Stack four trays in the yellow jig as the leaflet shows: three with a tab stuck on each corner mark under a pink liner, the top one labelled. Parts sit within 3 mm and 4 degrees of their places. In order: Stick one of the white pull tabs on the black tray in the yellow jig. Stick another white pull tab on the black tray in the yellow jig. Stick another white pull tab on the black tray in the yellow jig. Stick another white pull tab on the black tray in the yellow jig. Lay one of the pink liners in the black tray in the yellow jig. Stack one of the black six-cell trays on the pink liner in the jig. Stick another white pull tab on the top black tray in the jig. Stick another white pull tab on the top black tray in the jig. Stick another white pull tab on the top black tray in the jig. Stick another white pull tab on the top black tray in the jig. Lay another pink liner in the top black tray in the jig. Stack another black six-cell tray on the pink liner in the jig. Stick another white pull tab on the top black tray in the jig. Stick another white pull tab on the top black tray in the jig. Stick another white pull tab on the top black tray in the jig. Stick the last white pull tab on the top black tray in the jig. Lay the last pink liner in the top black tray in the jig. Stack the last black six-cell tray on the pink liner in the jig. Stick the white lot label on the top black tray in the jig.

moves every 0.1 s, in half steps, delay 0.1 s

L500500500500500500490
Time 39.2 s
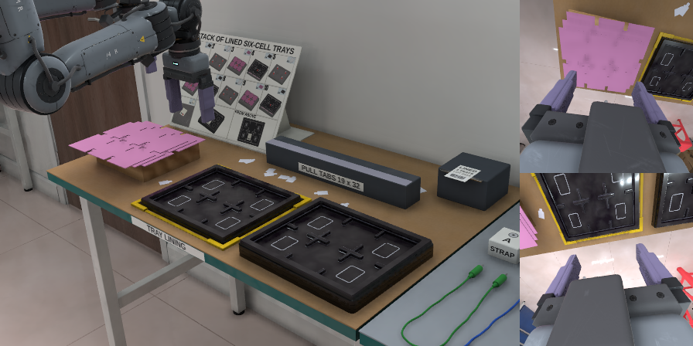C525 R457623582500600500571500429094e405578509 L416621670500600500571500429094e344569614

L483504492
L456510481502500496475
L431518468505500494500
L416522462507500495474
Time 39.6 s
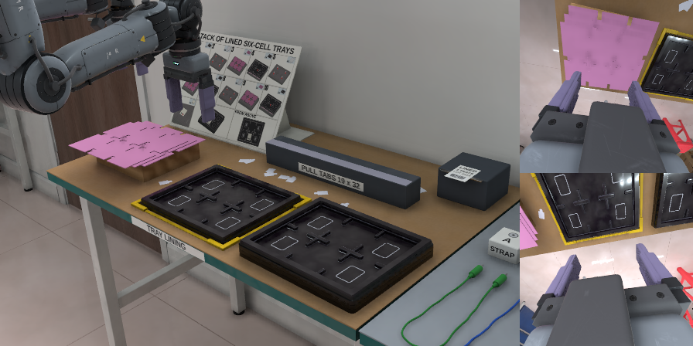C525 R457623582500600500571500429094e405578509 L407623666502600502571500429069e335573608

L408522460507500495500
L404522457507500495484
L406524457507500495500
L406524457505500494484
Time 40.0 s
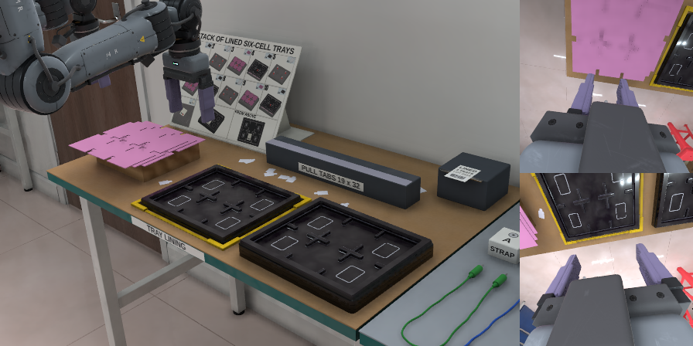C525 R457623582500600500571500429094e405578509 L386627657507600507571500429039e315578593

L404522457505500494500
L406522457507500495500
L408524458507500495500
L410522458507500495500
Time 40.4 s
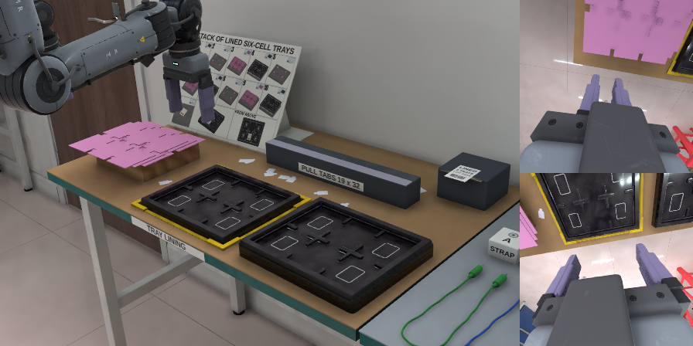C525 R457623582500600500571500429094e405578509 L365632648512599512571500429024e299575573

L421518465505500494500
L441514473504500496500
L466510484
L485504494
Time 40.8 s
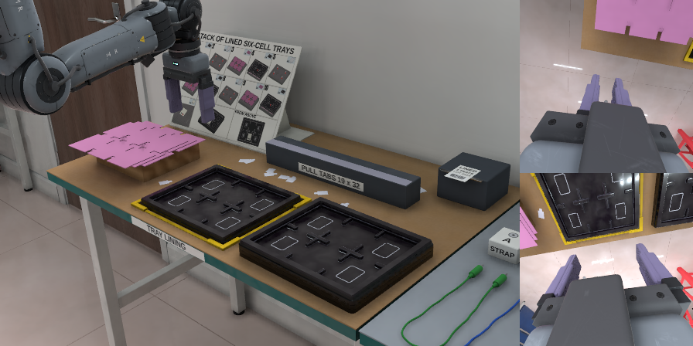C525 R457623582500600500571500429094e405578509 L352636642514598515571500429024e295570559

hold
hold
hold
B503499500
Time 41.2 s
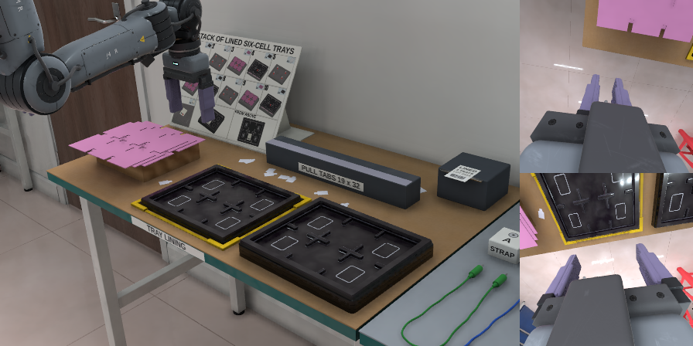C525 R457623582500600500571500429094e405578509 L351636642514598515571500429024e295570558

B509495500
B519491500
B528486500
B536482500
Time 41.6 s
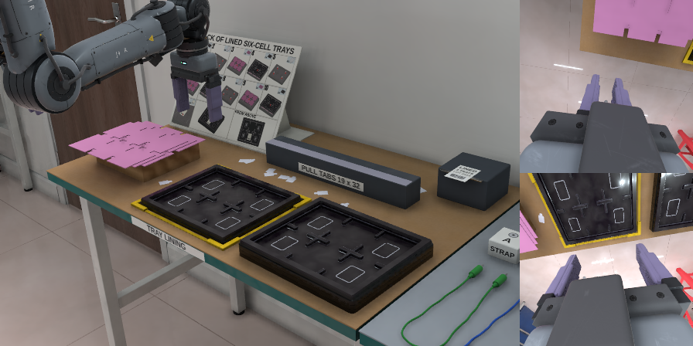C525 R465623585500600500571500429094e413578512 L359636644514598515571500429024e303570561

B544478500
B550476500
B554474500
B557472500
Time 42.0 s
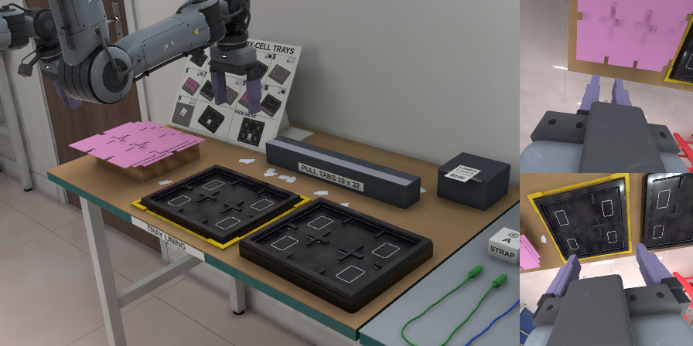C525 R488623593500600500571500429094e435578519 L382636652514598515571500429024e325570569

B559471500
B559471500
B558472500
B555473500
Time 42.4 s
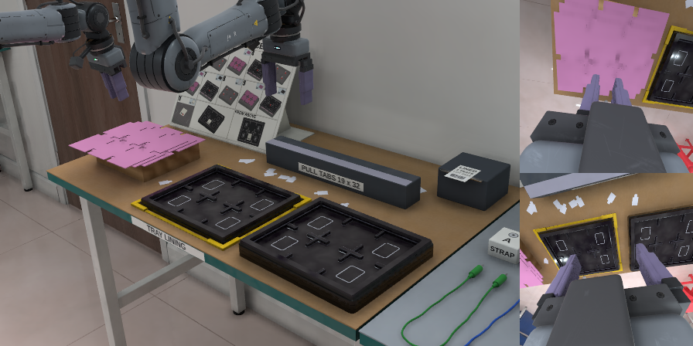C525 R515623602500600500571500429094e463578529 L409636662514598515571500429024e353570579

B551475500
B545478501
B539481501
B531485500
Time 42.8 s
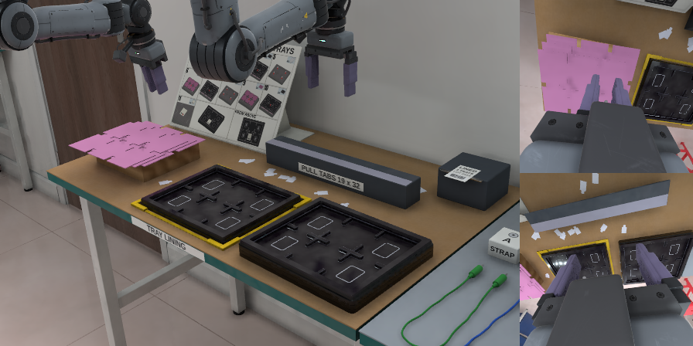C525 R537623610500600500571500430094e484578537 L431636669514598515571500430024e374570586

B522489500
B513494500
hold
hold
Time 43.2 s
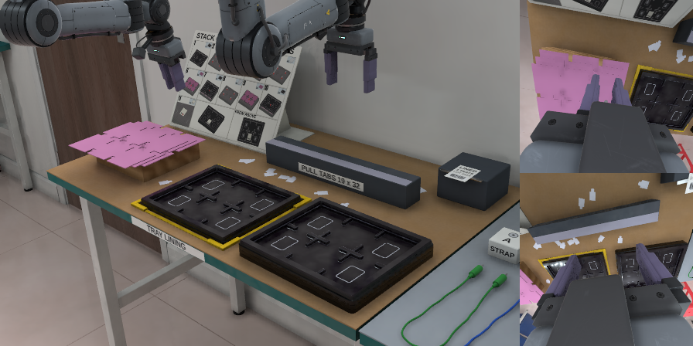C525 R544623612500600500571500430094e491578539 L438636672514598515571500430024e381570589

hold
hold
hold
hold
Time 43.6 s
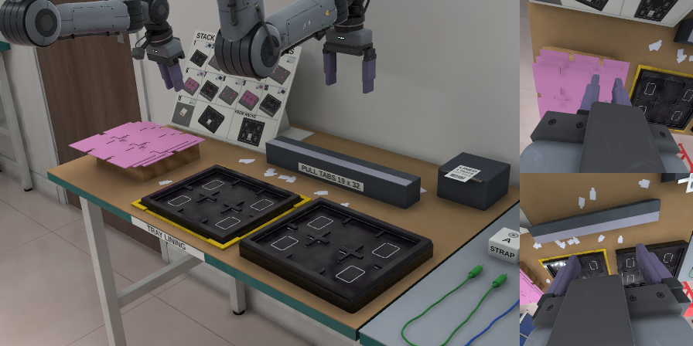C525 R544623612500600500571500430094e491578539 L437636672514598515571500429024e381570588

hold
R500506500e500506500 L500506500e500506500
R500520500e500520500 L500520500e500520500
R500536500e500534500 L500536500e500534500
R500546500e500540500 L500546500e500540502
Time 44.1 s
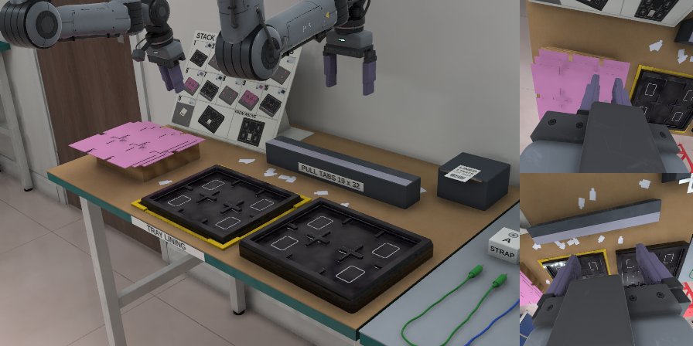C525 R544626612500600500571500430094e491582539 L437639672514598515571500430024e381574588

R500550500e498540500 L500550500e498542502
R500544500e498540500 L500544500e498540502
R500538500e500540500 L500538500e500540500
R500536500e500540500 L500536500e500540498
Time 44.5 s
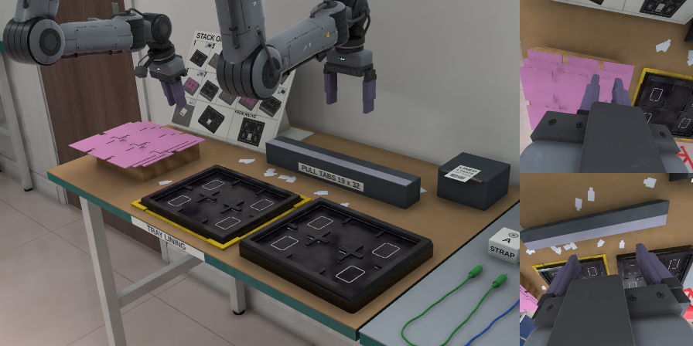C525 R544637612500600500571500430094e491591539 L437649672514598515571500429024e381583589

R500530500e502540500 L500530500e502540496
Re502526500 Le502526496
R500502500 L500502500
hold
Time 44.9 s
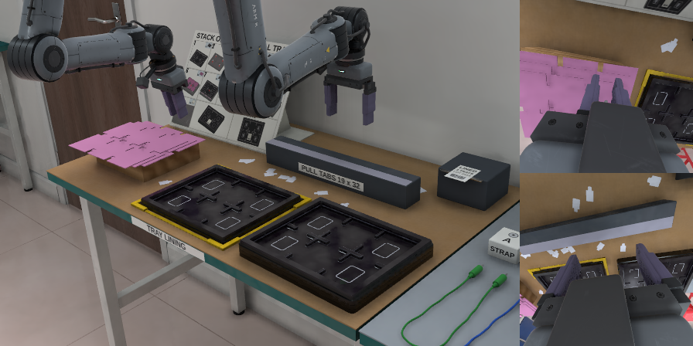C525 R544641612500600500571500430094e491596539 L437654672514598515571500430024e381588588

hold
hold
R499522488502502498460 L486520496
R497546475504506496460 L470538495
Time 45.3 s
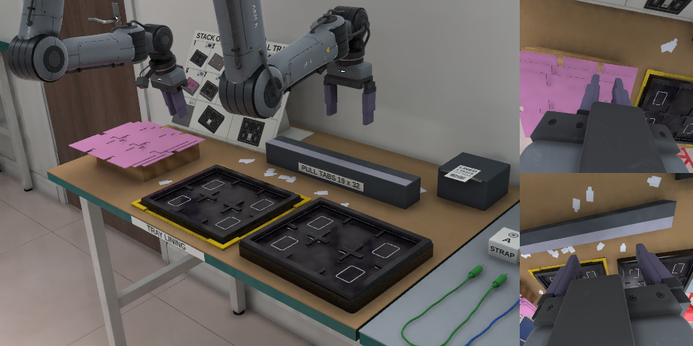C525 R544642612500600500571500429094e490596538 L437654672514598515571500429024e381588588

R491566459504508496460 L465542492
R491578455505510494500 L472534495
R493582453505512492500 L484520498
R493582453507510493460
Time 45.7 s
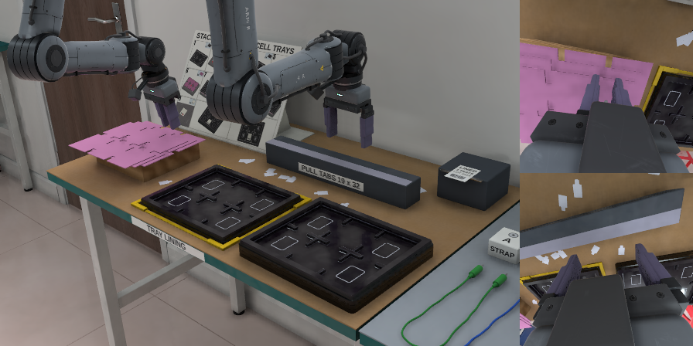C525 R542657603504600503566500425077e484596529 L431663671514598515571500430024e382587585

R493582453507510493460
R491580455507510493471
R492564463505508494500
R495546473502506496500
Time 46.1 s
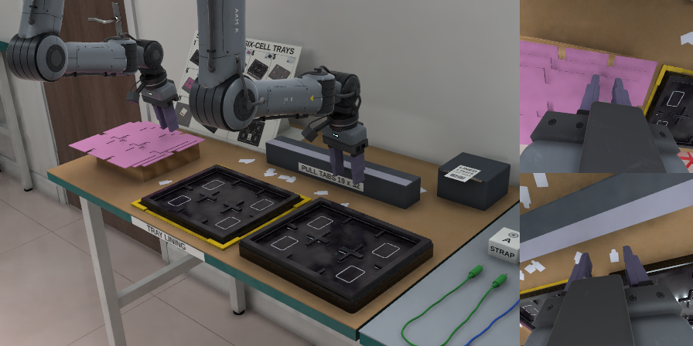C525 R540675593509599507560500420050e477595523 L430663671514598515571500429024e382587585

R500524486502504496500
hold
hold
hold
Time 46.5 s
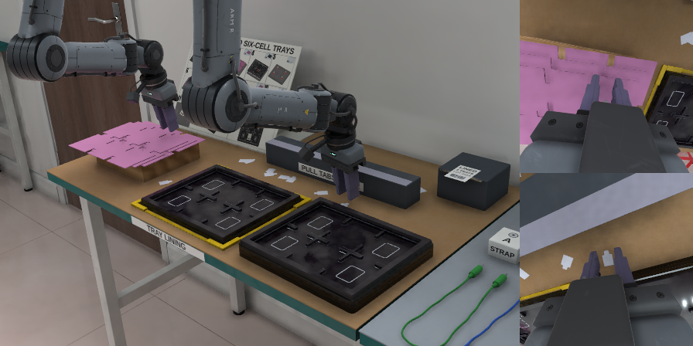C525 R540679590511599508558500419027e476595522 L430663671514598515571500429024e382587585

hold
hold
R498518500
R498534500
R498530502
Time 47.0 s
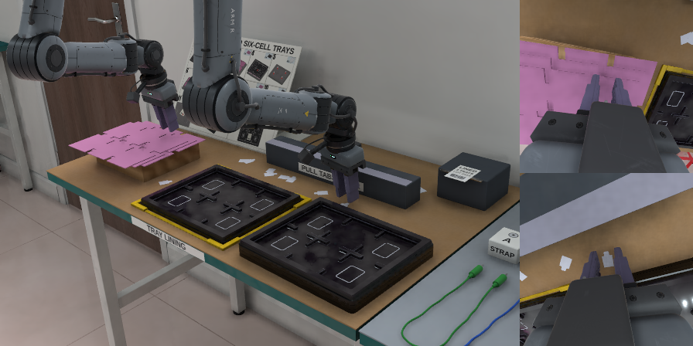C525 R539683590511599508558500419027e477595523 L430663671514598515571500430024e382587585

R500518502
R500510500
R500508500500498500500
hold
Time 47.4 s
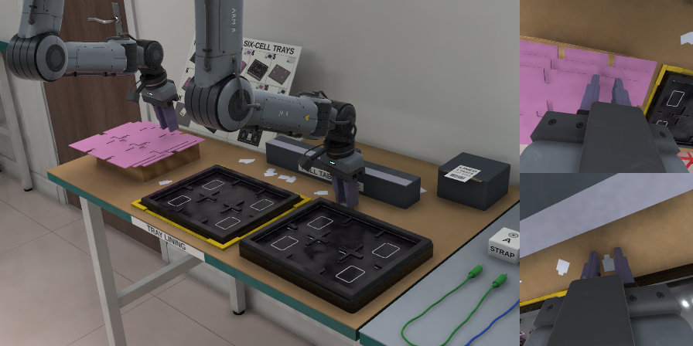C525 R539685591511599508558500419027e478595524 L430663671514598515571500429024e382587585

R500508500500500500500
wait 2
R500506500
R500502500
hold
R500502500500500500497
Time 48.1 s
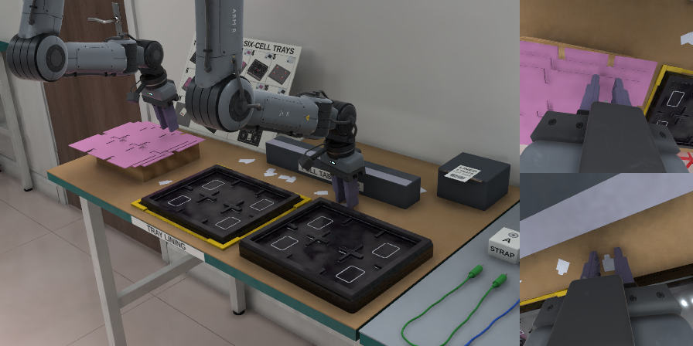C525 R539685591511599508558500419027e478596524 L430663671514598515571500429024e382587585

hold
hold
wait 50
R500502500500500498497
R500502500500500498496
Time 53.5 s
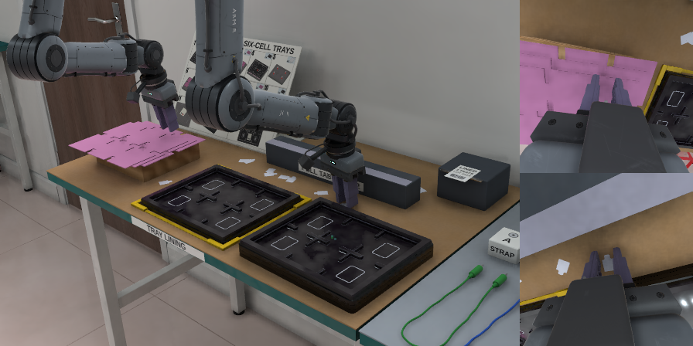C525 R539685591511599508558500419024e478596524 L430663671514598515571500429024e382587585

hold
hold
hold
R502502496500500500497
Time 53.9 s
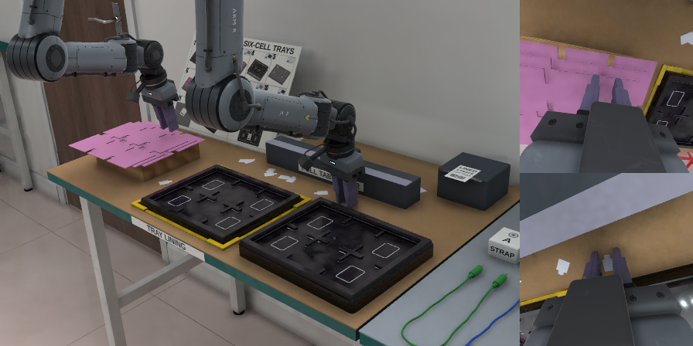C525 R539685591511599508559500419020e478596523 L430663671514598515571500430024e382587585

hold
hold
hold
R500496496
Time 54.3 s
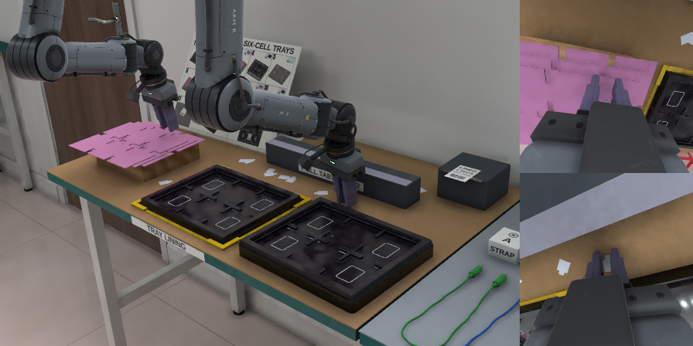C525 R539685591511599508559500419017e478596524 L430663671514598515571500430024e382587585

R500490496500500500510
R500478498
R500470502
R500478502
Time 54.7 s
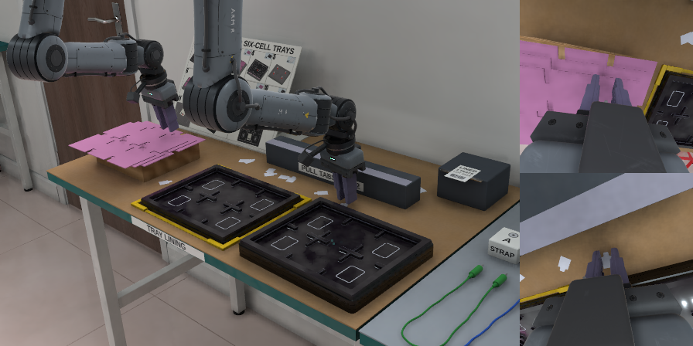C525 R539680590511599508559500419022e477595522 L430663671514598515571500429024e382587585

R500492500
hold
hold
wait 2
R496510498
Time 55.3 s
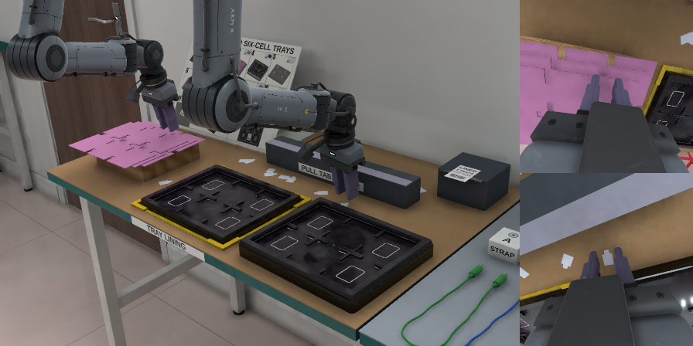C525 R539679590511599508559500419027e477595522 L430663671514598515571500430024e382587585

R492520497500502500500
R492522497
R498518500
R502514500
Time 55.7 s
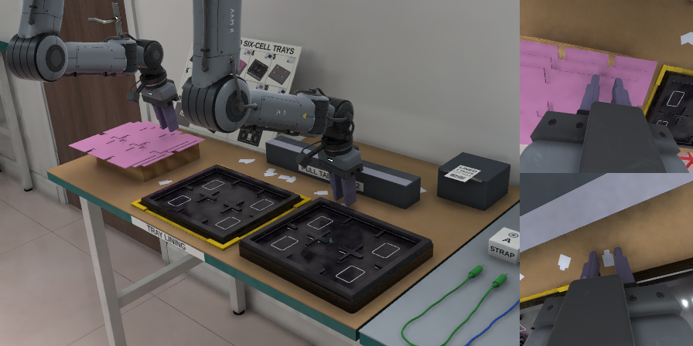C525 R538684590511599508558500418027e477595522 L430663671514598515571500430024e382587585

R502510500
hold
hold
R500502500500500500497
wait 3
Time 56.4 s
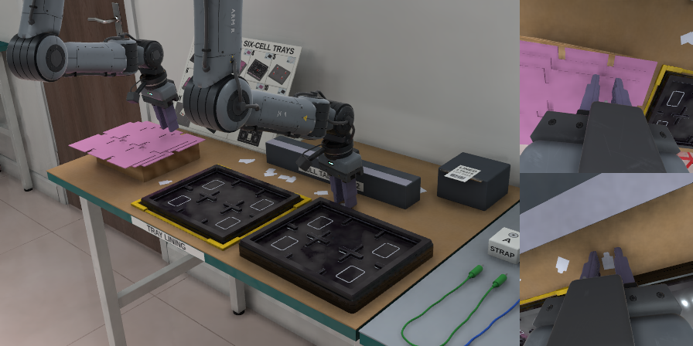C525 R538685590511599508558500418027e477595523 L430663671514598515571500429024e382587585

hold
R500502500500500500497
hold
R500502500500500500497
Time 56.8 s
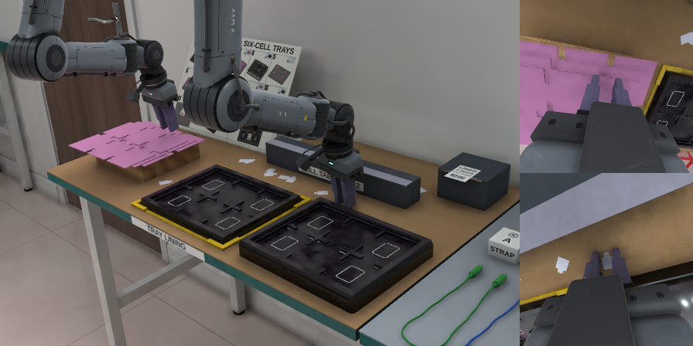C525 R538685590511599508558500418021e477595523 L430663671514598515571500429024e382587585

hold
hold
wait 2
R500506500
R498508500
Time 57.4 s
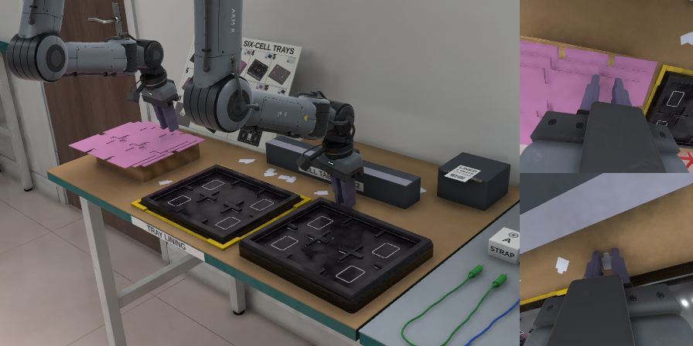C525 R539685590511599508558500418019e477595523 L430663671514598515571500430024e382587585

R496512498
R496514498
hold
hold
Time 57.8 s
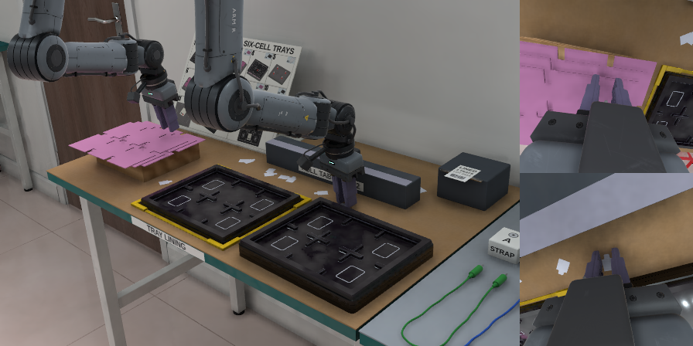C525 R539685591511599508558500418019e477595523 L431663671514598515571500430024e382587585

hold
R490514497
R488514499
R486514500
R484514502
R483514504
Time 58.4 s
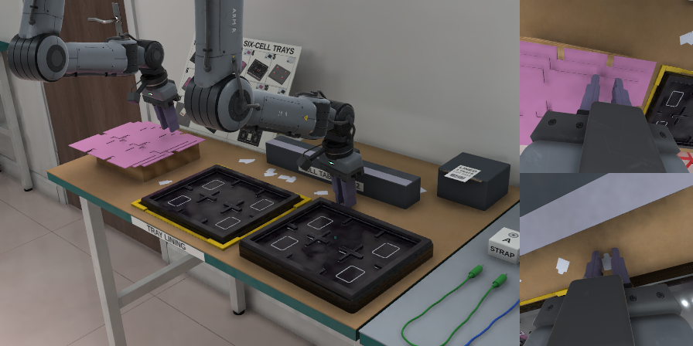C525 R539685590512599508558500418019e477595523 L431663670514598515571500429024e382587585

R481514504
hold
hold
R498510498
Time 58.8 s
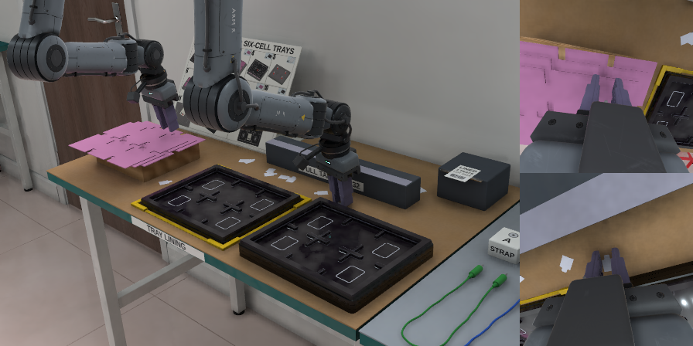C525 R537685592511599508558500418019e477595523 L431663671514598515571500430024e382587585

R502506498
R502504500
hold
hold
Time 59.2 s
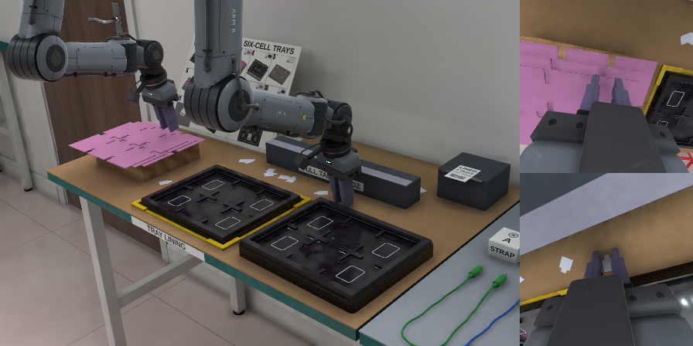C525 R537685592511599508558500418019e477596523 L430663671514598515571500429024e382587585

hold
R498504498507500489500
R498502498517500478500
R494502495519500476500
R496502498517500478500
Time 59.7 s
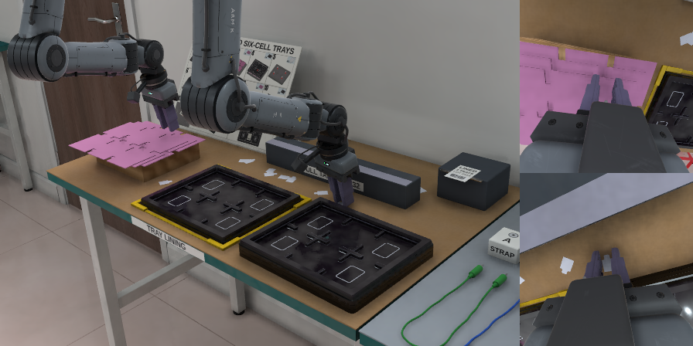C525 R538684592522596515558500418019e474594517 L430663671514598515571500429024e382587585

R498502500517500478500
R496502498514500479500
R496502498510500487500
hold
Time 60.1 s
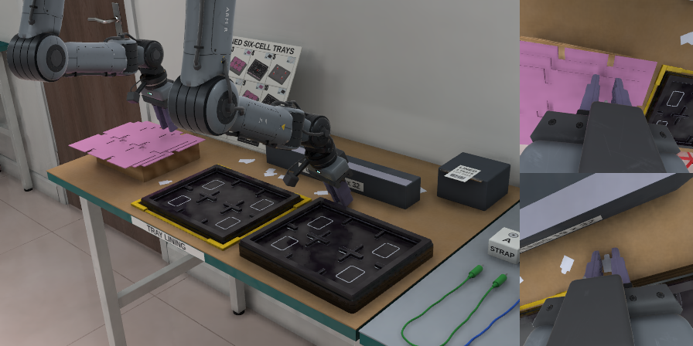C525 R537684591537590526558500418019e471592512 L430663671514598515571500429024e382587585

R498492500
R496478500
R486456500498498502500
R472440503498496504500
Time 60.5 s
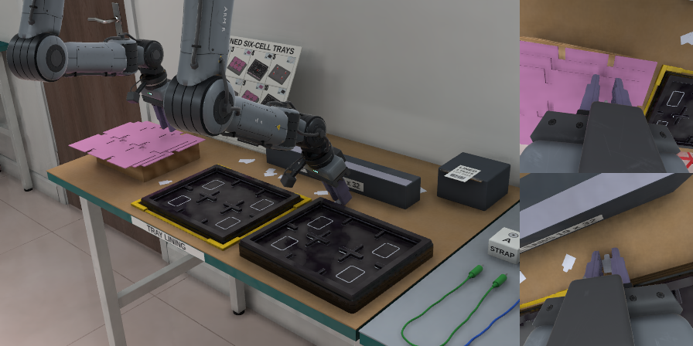C525 R536680591537589526558500418019e469591510 L430663671514598515571500429024e382587585

R457446505497496506500
R447462506495494506500
R430480510493492505500
R414498511493490507500
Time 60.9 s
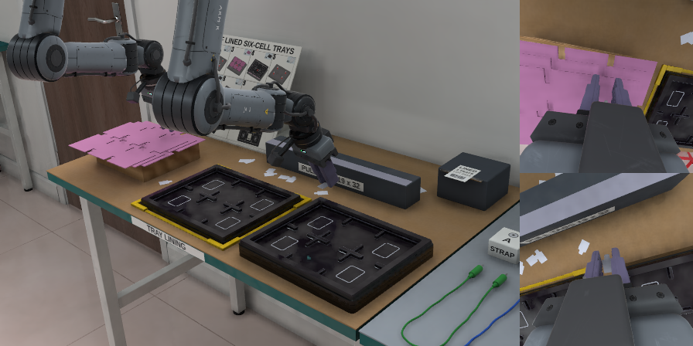C525 R526669593532591525561500421019e466589506 L430663671514598515571500430024e382587585

R400512511493490509500
R398520511491490509500
R404526511491490509500
R414528511493490509500
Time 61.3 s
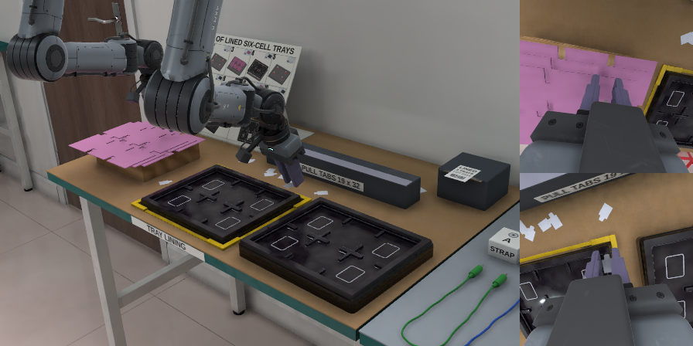C525 R505672595524595522568500426019e462588507 L430663671514598515571500430024e382587585

R439528507495494506500
R465526504496496504500
R486516502
R496504502
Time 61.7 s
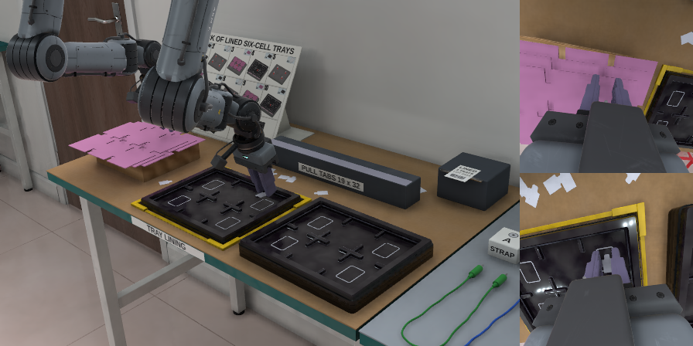C525 R493678597520596519571500429019e460589510 L430663671514598515571500430024e382587585

hold
R500500500
R502502500500500500497
R504512502
R506522505
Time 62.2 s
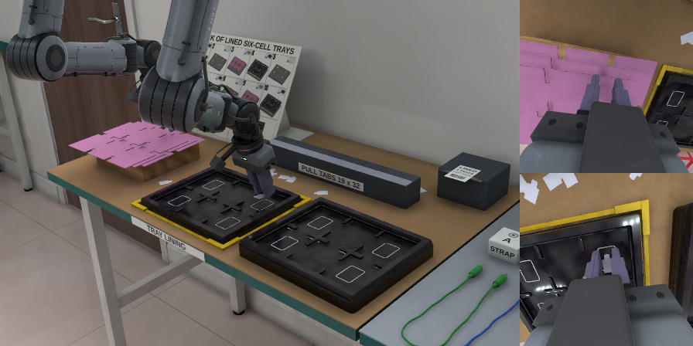C525 R493679597519596519571500429019e460589511 L430663671514598515571500429024e382587585

R504522504
R500516502
R500510500
R502506500502500500506
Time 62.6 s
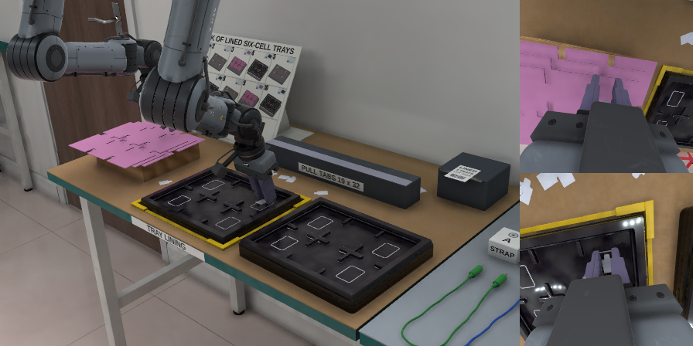C525 R493683598519596519571500429019e460590512 L430663671514598515571500430024e382587585

hold
hold
hold
R496500498498500502500
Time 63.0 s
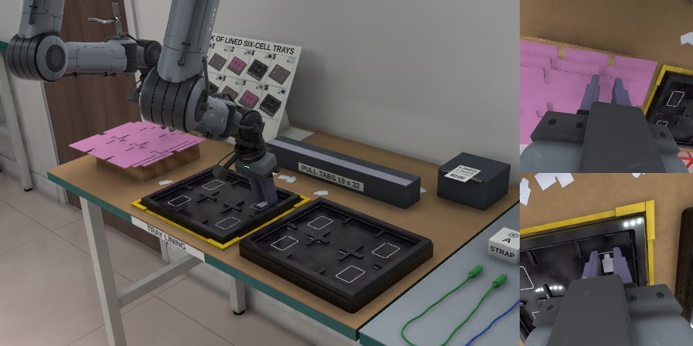C525 R494684598519596520571500429025e460589512 L430663671514598515571500429024e382587585

R487498487489500511500
R482494480480500518500
R487494487484500514500
hold
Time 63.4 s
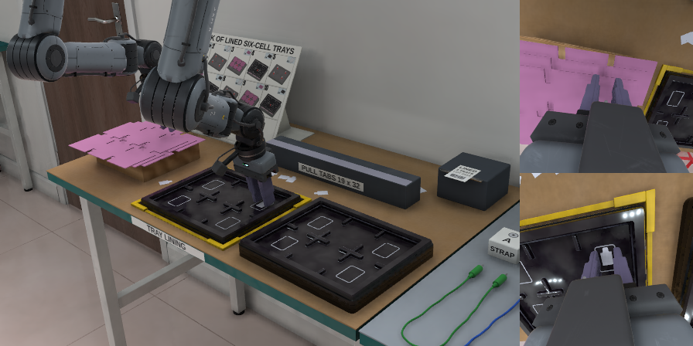C525 R491683595511599511571500429025e461590514 L430663671514598515571500430024e382587585

hold
R498500500500500500488
hold
R500500500
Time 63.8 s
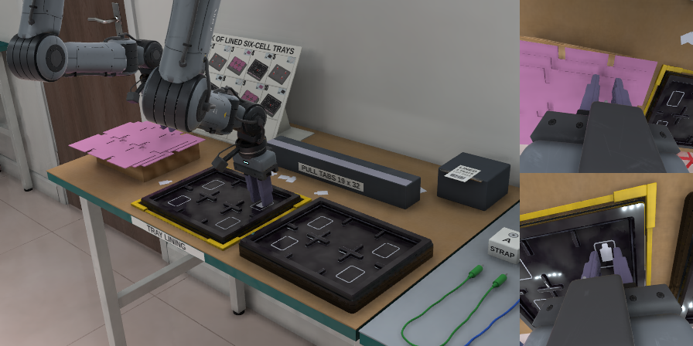C525 R491683595510599510571500430025e461590514 L430663671514598515571500429024e382587585

hold
hold
hold
R500502500498500502500
